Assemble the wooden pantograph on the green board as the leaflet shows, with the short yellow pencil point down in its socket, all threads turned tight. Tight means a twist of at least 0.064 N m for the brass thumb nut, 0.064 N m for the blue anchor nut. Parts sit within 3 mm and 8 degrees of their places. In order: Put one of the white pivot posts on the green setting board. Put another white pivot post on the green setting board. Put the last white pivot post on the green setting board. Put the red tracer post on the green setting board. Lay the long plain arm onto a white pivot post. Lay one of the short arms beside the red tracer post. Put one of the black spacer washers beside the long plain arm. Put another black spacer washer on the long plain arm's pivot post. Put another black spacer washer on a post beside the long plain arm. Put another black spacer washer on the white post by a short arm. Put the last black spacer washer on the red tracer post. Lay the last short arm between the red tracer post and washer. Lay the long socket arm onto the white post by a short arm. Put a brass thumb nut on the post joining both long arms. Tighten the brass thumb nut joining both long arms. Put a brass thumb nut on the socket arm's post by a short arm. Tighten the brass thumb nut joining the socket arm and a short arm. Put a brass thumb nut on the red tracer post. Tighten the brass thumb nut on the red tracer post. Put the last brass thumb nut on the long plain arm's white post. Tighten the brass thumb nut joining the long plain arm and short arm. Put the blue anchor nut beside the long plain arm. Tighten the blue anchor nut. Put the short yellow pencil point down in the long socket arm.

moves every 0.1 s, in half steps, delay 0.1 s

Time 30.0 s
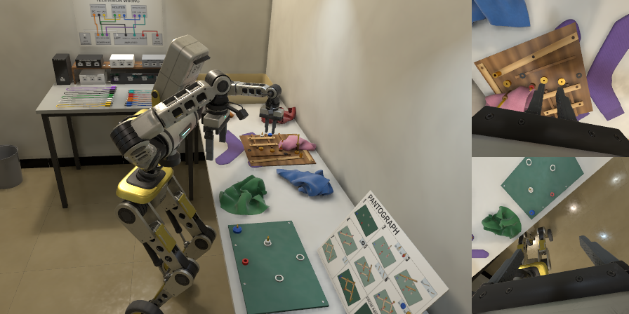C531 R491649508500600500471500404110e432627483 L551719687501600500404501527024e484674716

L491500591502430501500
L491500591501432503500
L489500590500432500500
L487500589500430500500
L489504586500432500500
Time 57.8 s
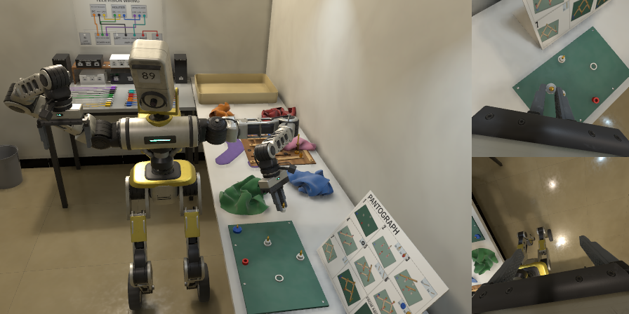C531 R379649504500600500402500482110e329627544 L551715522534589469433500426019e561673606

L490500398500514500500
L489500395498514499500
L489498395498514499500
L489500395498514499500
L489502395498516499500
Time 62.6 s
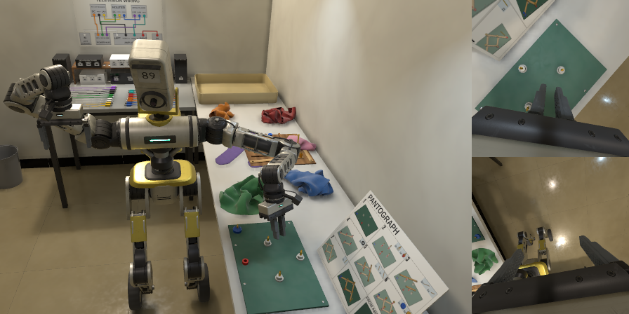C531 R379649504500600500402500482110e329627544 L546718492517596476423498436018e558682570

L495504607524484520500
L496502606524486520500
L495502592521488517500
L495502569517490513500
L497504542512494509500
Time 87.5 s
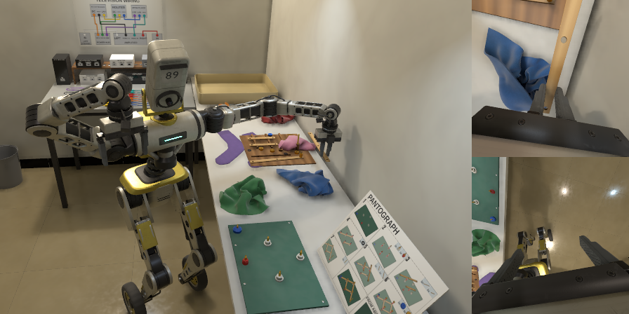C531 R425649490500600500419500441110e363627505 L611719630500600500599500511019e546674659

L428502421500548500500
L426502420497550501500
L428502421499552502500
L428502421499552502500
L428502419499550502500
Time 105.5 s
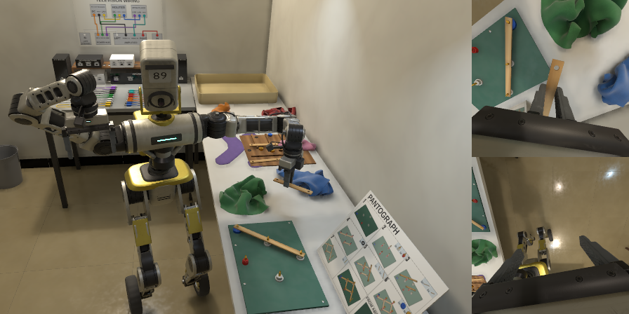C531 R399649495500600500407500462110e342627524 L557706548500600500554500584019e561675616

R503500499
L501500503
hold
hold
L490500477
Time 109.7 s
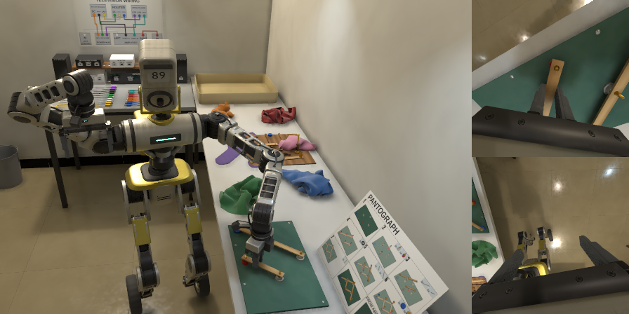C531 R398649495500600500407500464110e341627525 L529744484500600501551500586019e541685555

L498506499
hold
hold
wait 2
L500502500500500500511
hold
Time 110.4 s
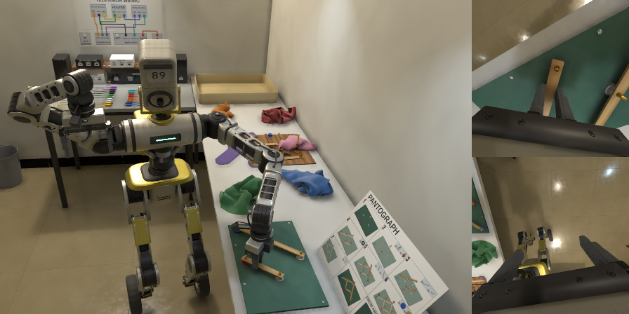C531 R398649495500600500407500464110e341627525 L529745484500600500551500586021e541686555

hold
hold
L500486500
L500462500
L500434500
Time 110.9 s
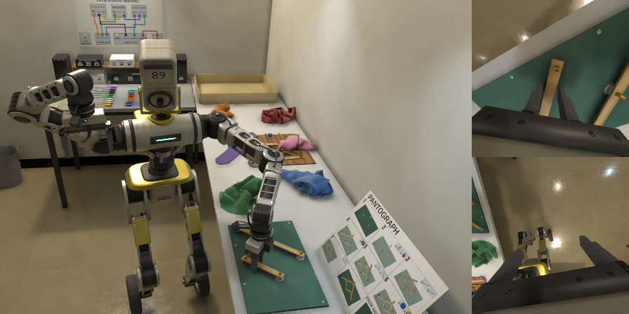C531 R398649495500600500407500464110e341627525 L529742484500600500551500586030e541684555

L502408501
L507402516500498500497
L517410539500494500497
L531436565500492500500
L538468585502488501500
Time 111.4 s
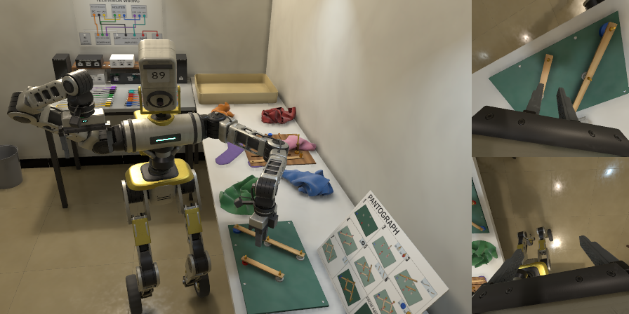C531 R398649495500600500407500464110e341627525 L532720491500600500548500588027e548675561

L544490598502486501500
L544500603502486501500
L545502601500488500500
L545502601499488502500
L538502590501488503500
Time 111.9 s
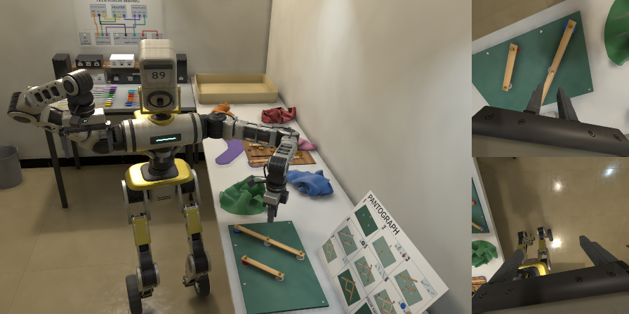C531 R398649495500600500407500464110e341627525 L542718515501600499538500593027e558676582

L530502567502490501500
L517502539
L506502517
hold
L500500500
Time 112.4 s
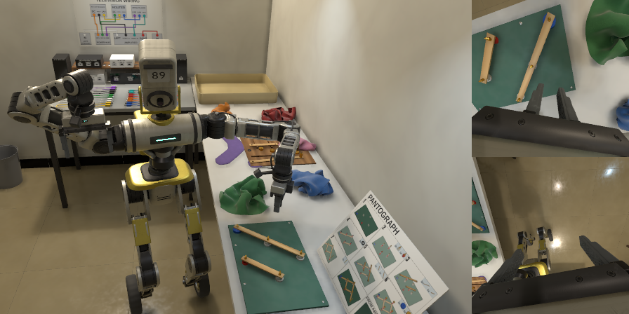C531 R398649495500600500407500464110e341627525 L548718528500600500533500595027e561676598

hold
B500500503
B500500510
B500500520
L502500501 B500500530
R502500501 B500500540
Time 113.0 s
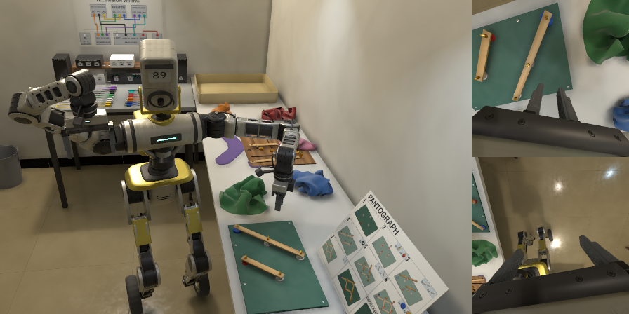C531 R401649495500600500408500461110e343627523 L550718531500600500530500595027e561676601

L501500503 B500500549
R503500499 B500500558
L499502502500498500500 B500500565
L500502500 B500500571
L502500501 B500500575
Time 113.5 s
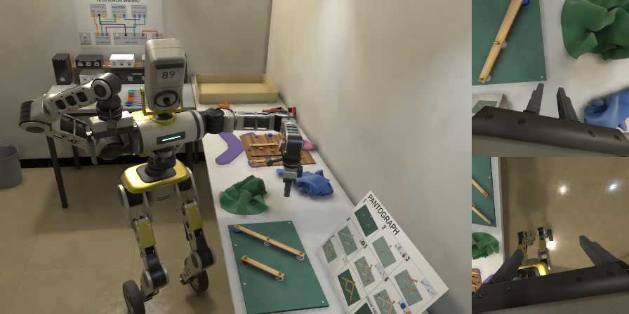C531 R421649491500600500417500445110e359627508 L560718555500600500511500599027e558676626

B500500579
B500500581
B500500581
B500500580
B500500578
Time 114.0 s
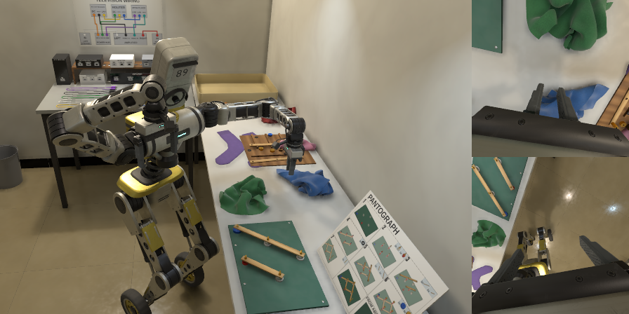C531 R452649492500600500436500423110e388627491 L567718595500600500481500598027e544676662

B500500574
B500500569
B500500563
B500500556
B500500547
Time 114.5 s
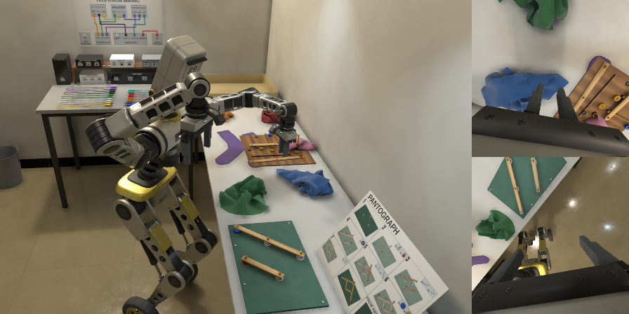C531 R481649503500600500461500408110e422627483 L562718634500600500454500589027e518676693

L499500497 B500500538
R498500499 B500500528
L501500498 B500500518
R498500499 L501500498500502500500
L501500498
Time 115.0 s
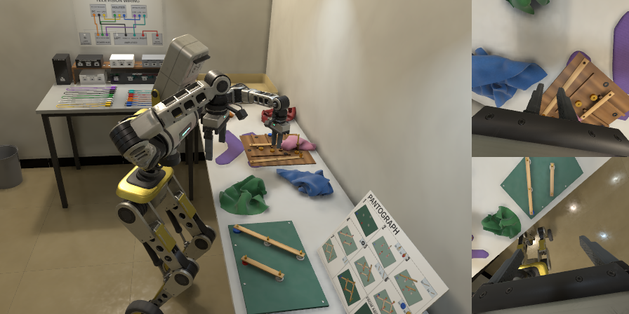C531 R491649509500600500471500404110e432627482 L557718647500600500444500583027e510676701

hold
hold
hold
L488500519500498500500
L473500541500494500500
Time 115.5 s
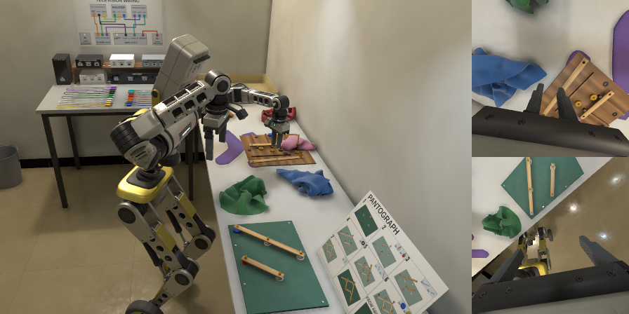C531 R491649509500600500472500404110e432627482 L557718647500600500445500583027e510676701

L458500565500490500500
L448500581500488500500
L442500589500488500500
L442500589500488500500
L442500589501488503500
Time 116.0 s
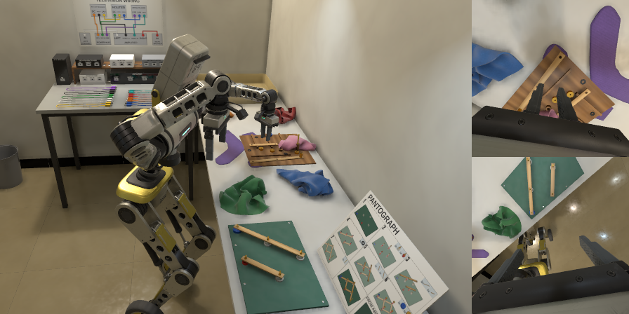C531 R491649509500600500472500404110e433627482 L544718667501600500437501578027e492674713

L443502587501488503500
L444516584500488500500
L450536575500490500500
L468564550e446496507
L487584523
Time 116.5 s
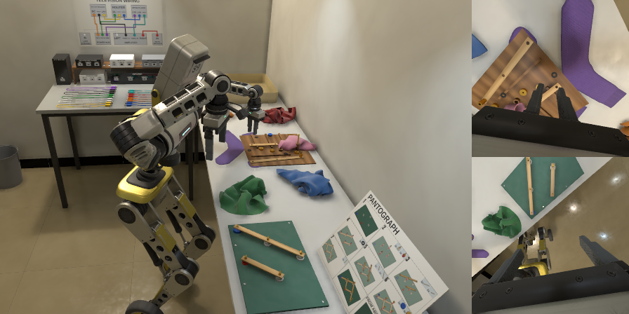C531 R491649509500600500472500404110e433627482 L529724688500600500430500571027e466670720

L497578507
L499556502500498500500
L499528497
L500508500
L500500500
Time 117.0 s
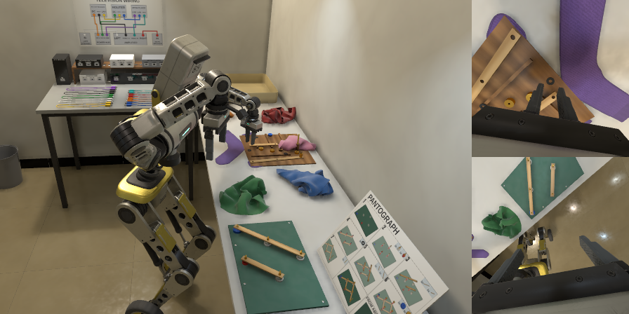C531 R491649509500600500472500404110e433627482 L529739690500600500429500571027e465670721

hold
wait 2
L500522500
L500544500502502501500
L500550500
L500544500
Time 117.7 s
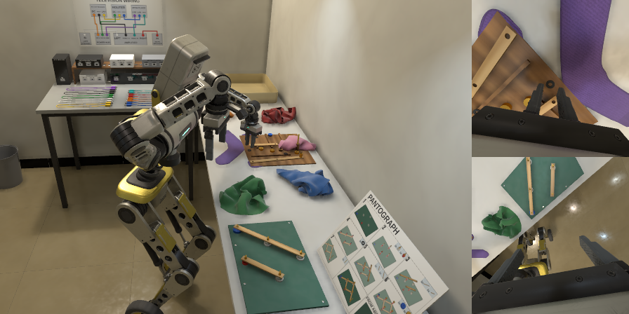C531 R491649509500600500472500404110e433627482 L529745690500600500430499571027e466670720

L500530500
L501514498
hold
hold
L500502500500500500492
hold
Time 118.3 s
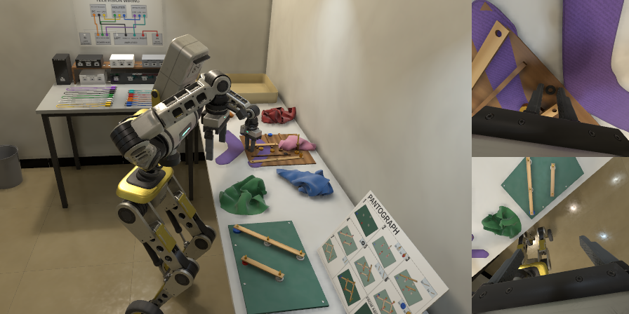C531 R491649509500600500472500404110e433627482 L529750690500600501430499571027e468671720

hold
hold
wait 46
L500502500500500500495
hold
hold
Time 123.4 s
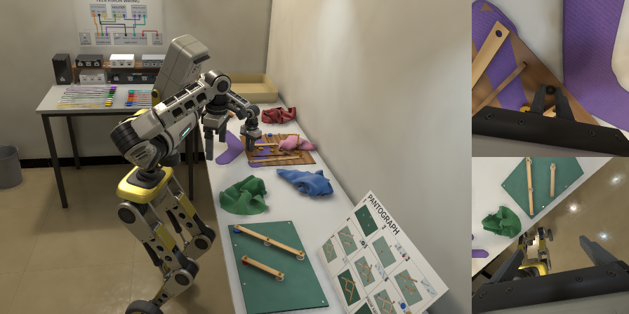C531 R491649509500600500472500404110e433627482 L529750689500600500430500571018e468671720

hold
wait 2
L499480502
L500454500
L500424500
L501406498e482502502
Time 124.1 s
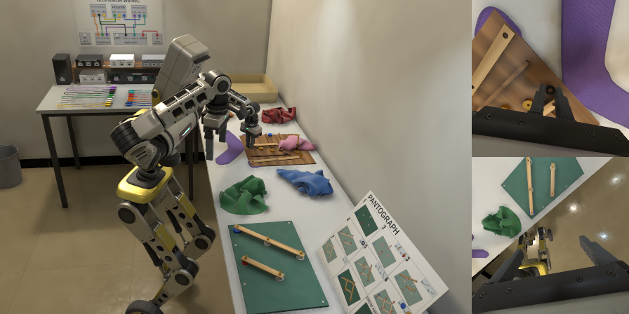C531 R491649509500600500472500404110e433627482 L529741689500600500430500571019e465670720

L504400489e497512501
L508406473499502502500
L518426447499512502500
L526450422500524500500
L531476407500528500500
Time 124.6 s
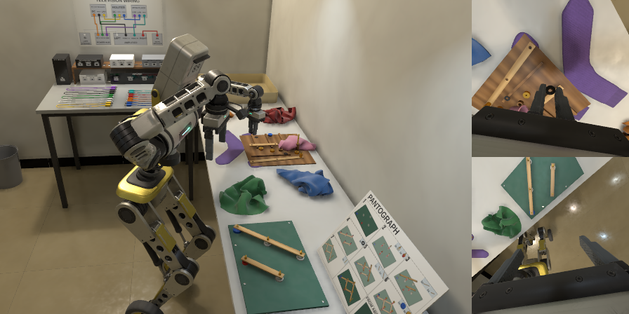C531 R491649509500600500472500404110e432627482 L531720682500600500434500575019e469672720

L534492401500526500500
L534500400500526500500
L534500400500526500500
L534500401500526500500
L534500401498526499500
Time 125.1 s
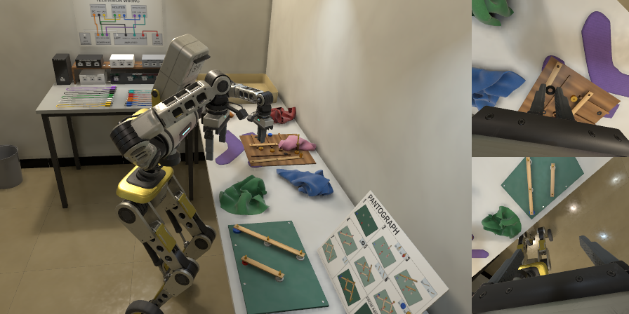C531 R491649509500600500472500404110e432627482 L540718655500600501455499589019e494674712

L534502401498526499500
L531502407500524500500
L526500426500518500500
L517498449498512499500
L509500476498508499500
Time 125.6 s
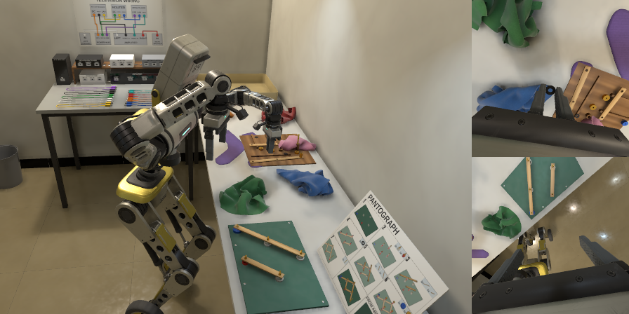C531 R491649509500600500472500404110e432627482 L549718631499600500474499597019e516677694

L503500493
hold
hold
B500500496
B500500486
B500500471
